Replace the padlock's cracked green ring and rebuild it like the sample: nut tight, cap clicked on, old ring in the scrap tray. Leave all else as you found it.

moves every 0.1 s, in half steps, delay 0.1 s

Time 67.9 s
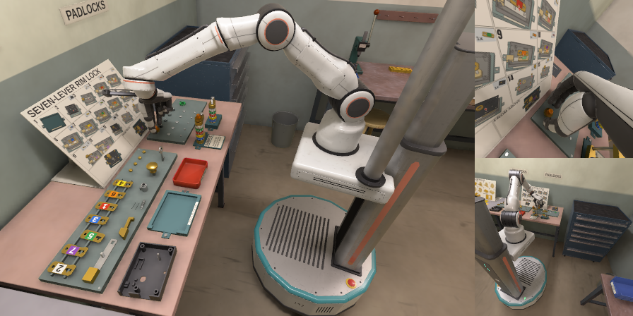C541 R420642461499600503497497600035t522537677i534594678m509594678r486557593l469556584e524543431

R537470518500536500500
R542472520500536500500
R544476521500538498500
R544476521500538498500
R542478520500536498500
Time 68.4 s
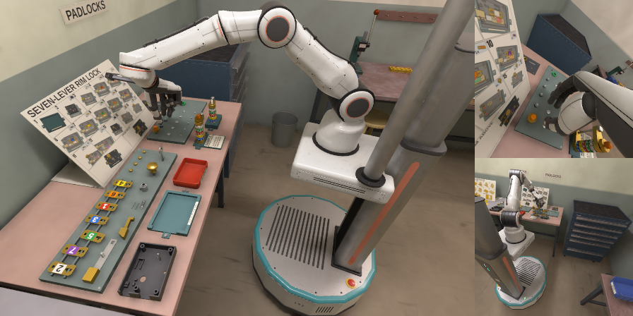C541 R431634467500600503534497594034t521539677i534594678m509594678r486557593l469556584e525543433

R542478520500536498500
R544478519500536498500
R544478521500536498500
R544476521500538498500
R542478520500538498500
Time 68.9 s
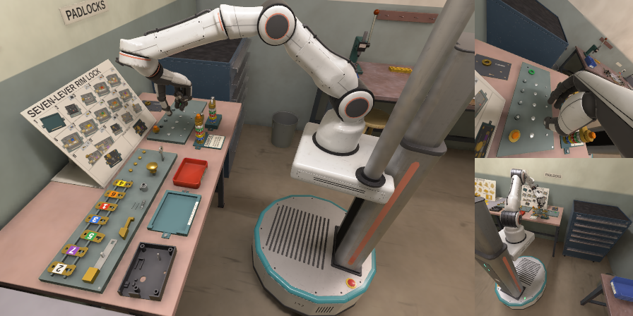C541 R441629471501600503561497579034t521539677i534594678m509594678r486557593l469556584e525542437

R544478519500536498500
R544476521500536498500
R544476521498538498500
R544478519498538498500
R544480521500536498500
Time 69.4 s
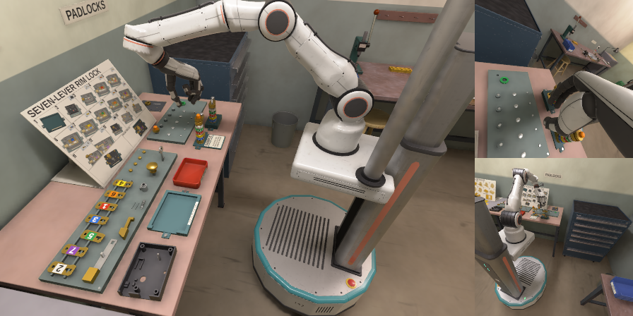C541 R453622476502600502586497551034t521539677i534594678m509594678r486557593l469556584e527540442

R546482521500536498500
R546484523500536498500
R548486523500538498500
R548488521498538498500
R548492523498536498500
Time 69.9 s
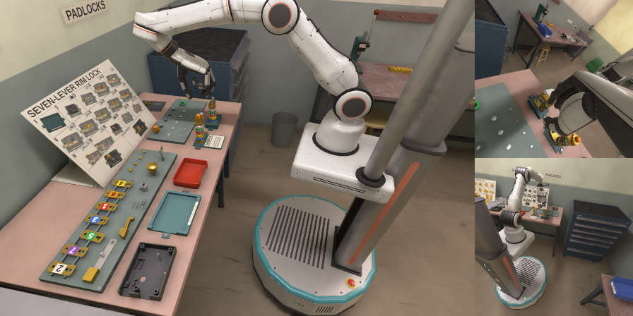C541 R464618481503600501598497521034t521539677i534594678m509594678r486557593l469556584e531537449

R548494523500536498500
R548502521500536498500
R542510520500534500500
R531518513500526498500
R515522506498512498500
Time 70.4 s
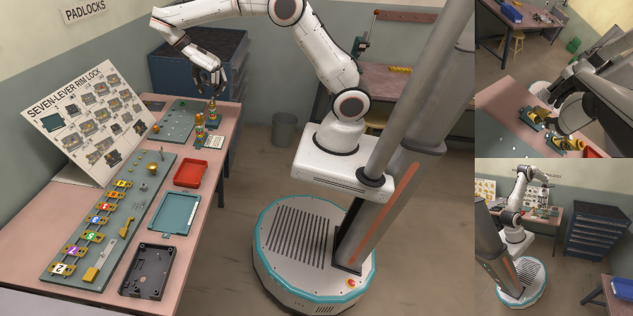C541 R476620487503600500599497487034t521539677i534594678m509594678r486557593l469556584e536534454

R504518501
R502508500500500500500
hold
hold
hold
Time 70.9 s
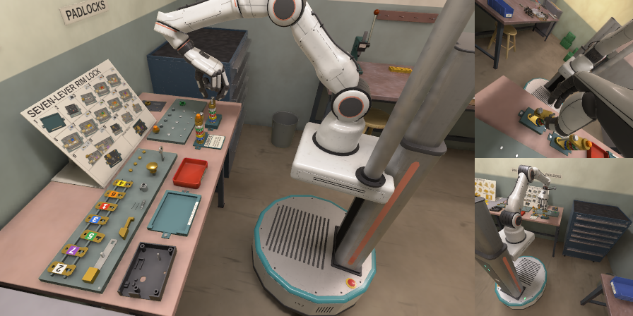C541 R476622487504600499599496486034t521539677i534594678m509594678r486557593l469556584e535534455

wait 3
R500512502494490501500
R498524502490480502500
R498530502490480502500
R500526502494486501500
R502522502496492501500
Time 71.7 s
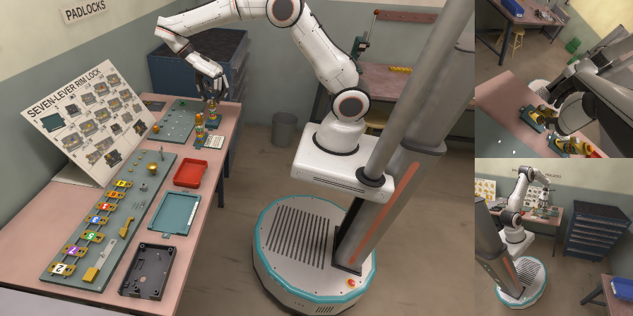C541 R475628487503600493600496498034t521539677i534594678m509594678r486557593l469556584e534536455

R502518500
R502510500
hold
hold
Rt500505500i500497500m500496500
Rt500507500i500495500m500494500
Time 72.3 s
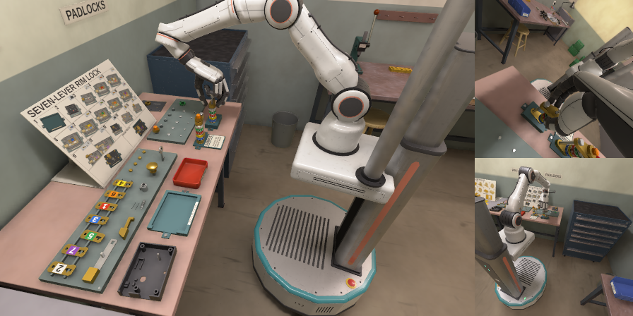C541 R475631487503600492600497500034t521539677i534594678m509594678r486557593l469556584e533536455

Rt500507500i500495500m500494500
Rt500506499i500494500m500500499
Rt500503499i500498500m500498499
Rt500508498i499498499m500495498r500500499l501500499
Rt501513496i499495498m500491497r500500496l501500496
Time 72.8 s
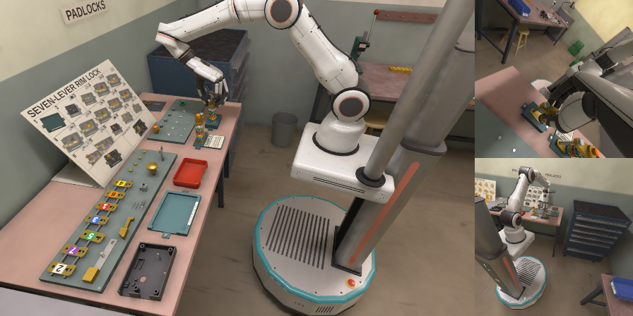C541 R475631487503600492600497500024t521545677i534589679m509591678r486557593l470556584e533536455

Rt501517495i499493498m500490497
Ri499493498r500500496l501501496
Rt501515496r500500496l501501496
Rr500500496
Rr499501496l500501497
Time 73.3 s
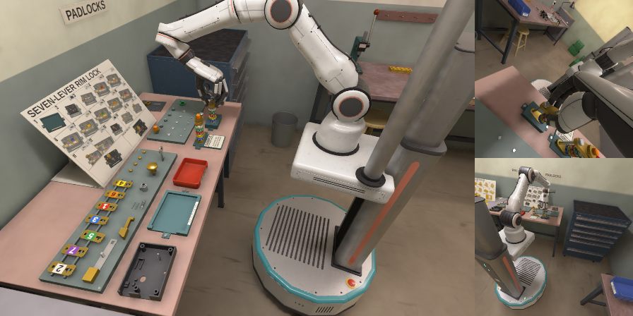C541 R475631487503600492600497500021t522546677i534588678m509590679r486557587l470557578e533536455

Rr499501496l500501497
hold
R502498500502502500500r500501497l500501497
R504494499504506499500
R506488497508512501500
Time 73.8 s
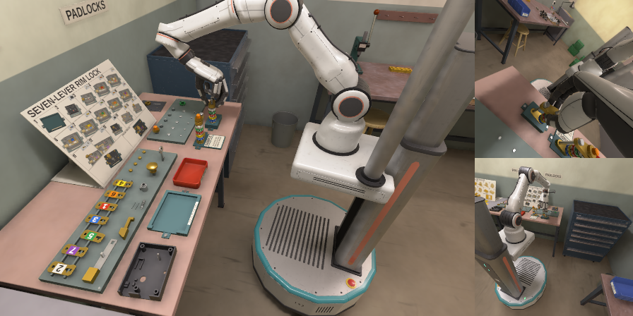C541 R475631487504600493600496499021t522546677i534588678m509590679r486558581l469559574e533536455

R506484497510514500500r499502499l500501499
R506484497508512499500
R502478500506508499500
R502472500r500502499
R502468500
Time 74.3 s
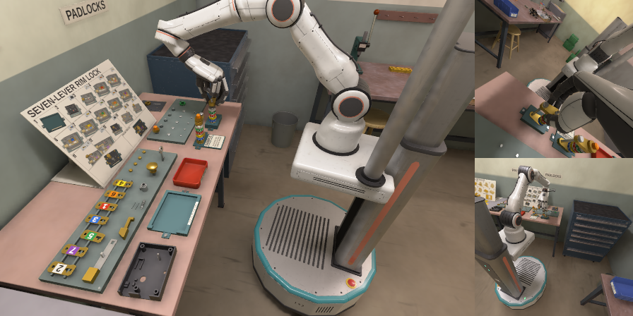C541 R476627487504600500599496489021t522546677i534588678m509590679r485560580l469560572e535534454

R502468500
R502468502
R502470502500496500500
R500476512500484500500
R498484523500470500500
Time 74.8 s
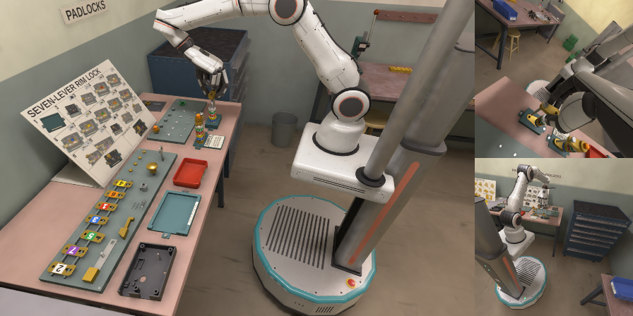C541 R476619487503600500600497492021t522546677i534588678m509590679r486561579l469560572e536533454

R497492529500464500500
R497498531500464500500
R495502533502466500500
R495502531502466500500
R495502531502464500500
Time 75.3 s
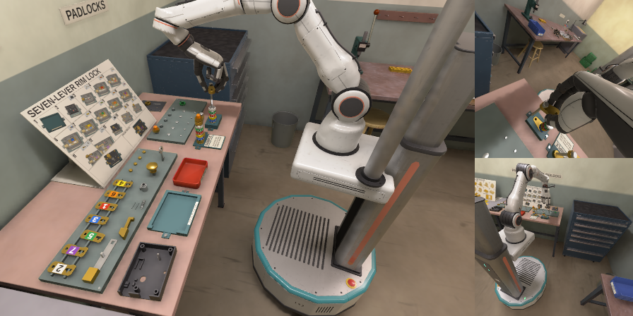C541 R474618496504600500597496525021t522546677i534588678m509590679r486561579l469560572e537531452

R495502531502464502500
R495502531500464502500
R497504531500464500500
R497504531502464502500
R495502531502466502500
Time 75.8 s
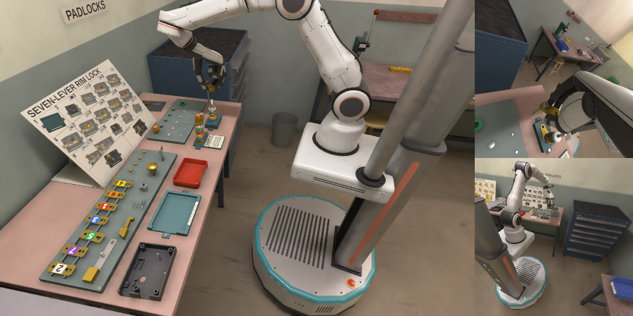C541 R472620504504600501583496556021t522546677i534588678m509590679r486561579l469560572e541528451

R495502531502466502500
R495504533502464502500
R497502531502464502500
R497502531502466502500
R497504531500466502500
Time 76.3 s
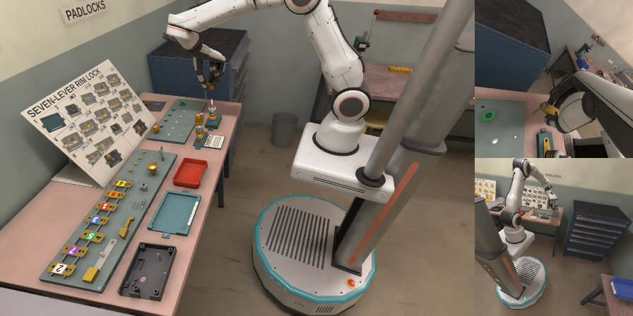C541 R470622514502600503556497583021t522546677i534588678m509590679r486561579l469560572e547524451

R497506531500464502500
R497508529502464502500
R496512527502466502500
R498518523502466502500
R501524516500470502500
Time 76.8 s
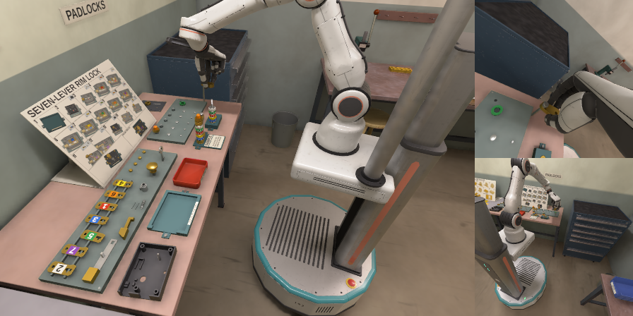C541 R468625521502600503529497596021t522546677i534588678m509590679r486561579l469560572e552521452

R501530508500482502500
R502534502
R502536500
R502536500
R502538500
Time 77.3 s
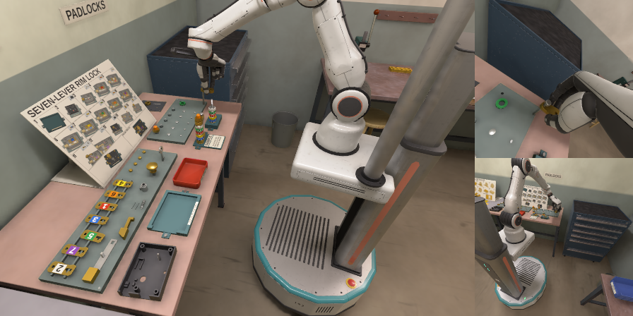C541 R468635523501600503518497598021t522546677i534588678m509590679r486561579l469560572e551522453

R502536500
R502532500
R502528500500500502500
R506522499502500510500
R508518499505500519500
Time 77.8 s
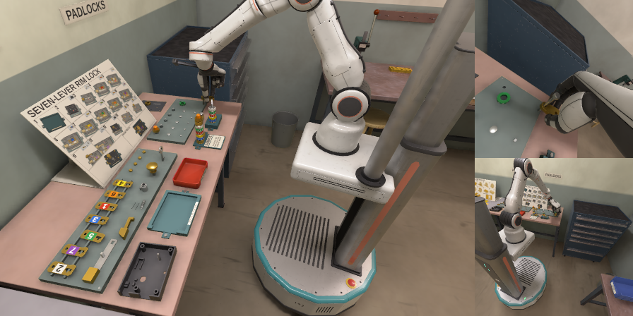C541 R468645523500600503518497598021t522546677i534588678m509590679r486561579l469560572e548524454

R510516498506500525500
R510518498505500528500
R510516500504500524500
R510516498503500518500
R506512497502500510500
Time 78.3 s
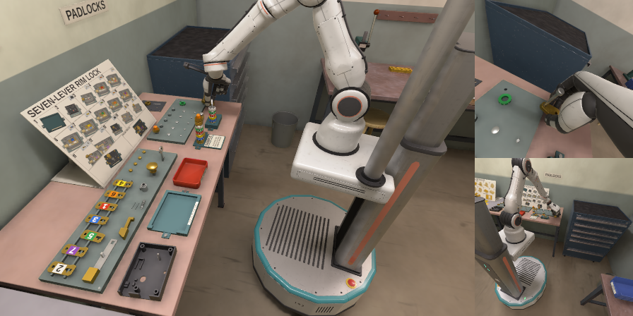C541 R469650523478597507518497598021t522546677i534588678m509590679r486561579l469560572e553521453

R504506497
R502502500
hold
hold
hold
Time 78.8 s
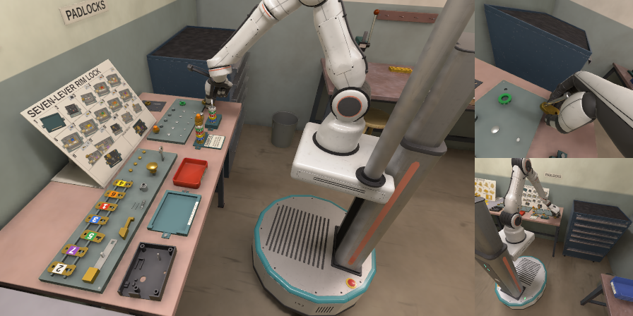C541 R469651522475597508518497598021t522546677i534588678m509590679r486561579l469560572e553521453

hold
R502500500t501508498i500497499m499495498
Rt499500500i500499500m500499500
Rt500499500i500501500m500501500
R502500500500500500500t500499500i500502500m500502500
Rt500499499i500503500m500503499
Rt500498500i500504501m500503500
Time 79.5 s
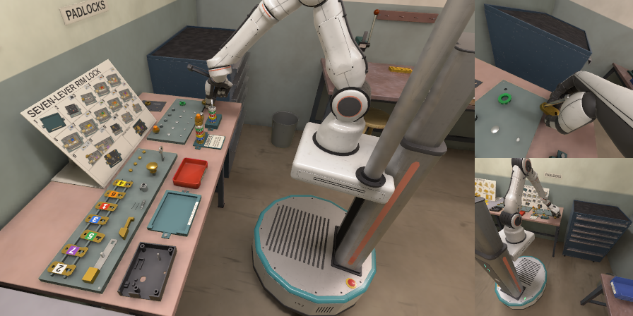C541 R469652522475597508518497598025t521543677i534588677m509591679r486561579l469560572e553521453

Rt500492500i500511501m500507500r500497504l501497503
Ri500512501m500505500r500496505l500498504
Ri500512500r500500507l501497508
Rr500499505l501499505
Rm500499500
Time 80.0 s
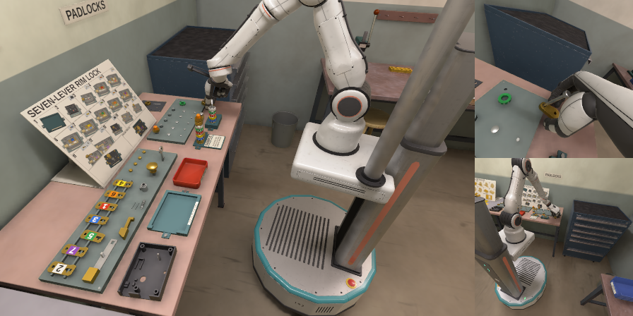C541 R469652522475597508518497598043t521536677i534602678m509598678r486559586l469556579e553521453

Ri500496500r500500503l500500502
Ri500494500r500500503l500500502
Rr500500503l501500502
R502492500t500501500i500496500r500500503l501500502
R502482498r500500503l501500502
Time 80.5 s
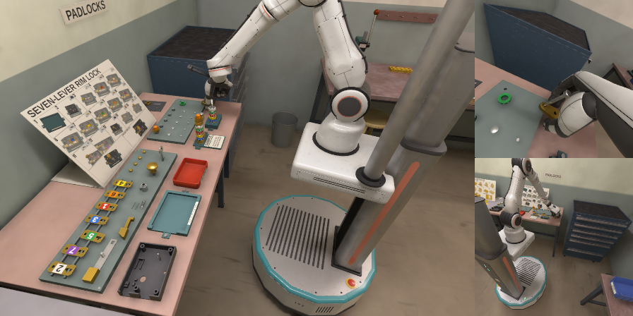C541 R469652523475597508518497598042t521535677i534600678m509597678r486558591l470556582e553521453

R502476498i500497500
R502476500l500499501
R502484500i500501500
R502490500i500501500
hold
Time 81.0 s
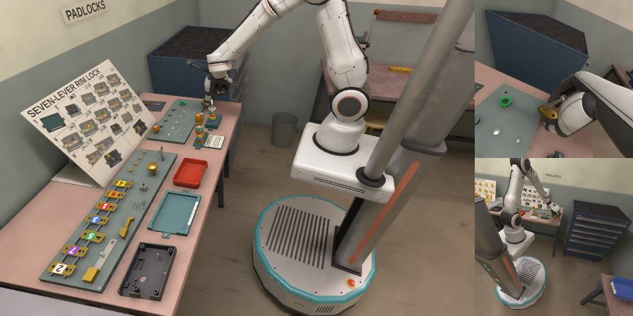C541 R469647522475597508518497598040t521536677i534597678m509597678r486557594l469555585e555519452

hold
hold
Rt500498500i500503501m500499499
Rt500488502i498515503m499488492
Rt500470502i495533502m498473468
Rt500459500i493539499m499471448
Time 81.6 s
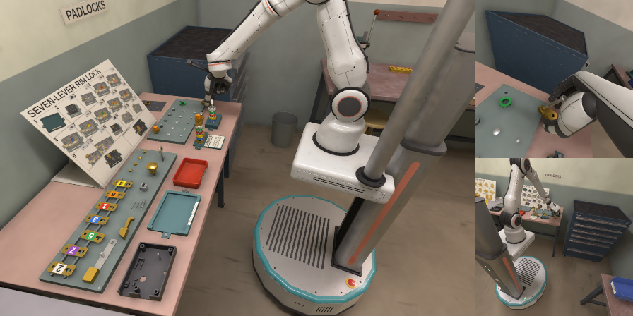C541 R469647522475597508518497598064t521514680i530624681m507573654r486557594l469555585e555519452

Rt500463496i492533495m501484447
Ri493517495m502494465
Rm501499485
Rm500498493
Rm500499497
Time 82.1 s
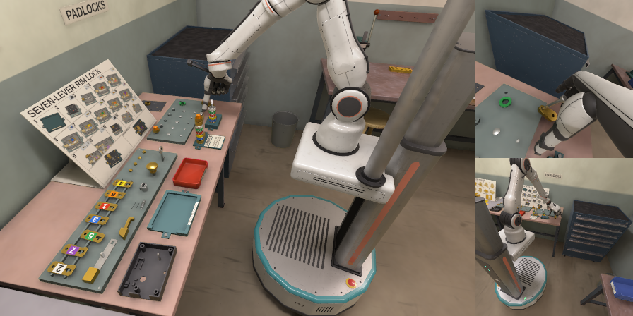C541 R469647522475597508518497598100t521485675i522649676m509563607r486557594l469555585e555519452

hold
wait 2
R502492500t500504501i499488502
R502486500t500510501i499482502
R502480500t500513501i499484501
R502480500t500513500i500488500
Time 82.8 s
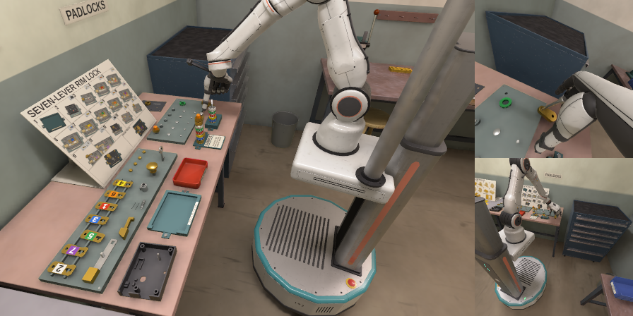C541 R469644522475597508518497598080t521495677i521631678m509562606r486557594l469555585e557519452

R502478500t500512500i500488500
R502478500t500512500i500488500
R502478500t500512500i500488498
R502480500t500511500i500488490
R500478500t501510499i502488482
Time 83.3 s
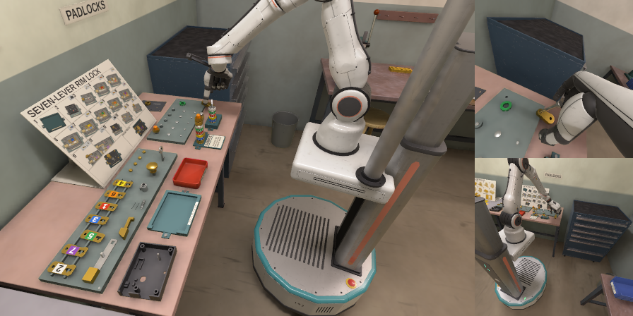C541 R469640522475597508518497598053t521513677i521613676m509562606r486557594l469555585e559517450

R500478500t500509494i502489482
R502480500t500510487i502490490
R502480500t500508485i501496497
R502478502t500504490i500497499
R502478500t502507491i501496500
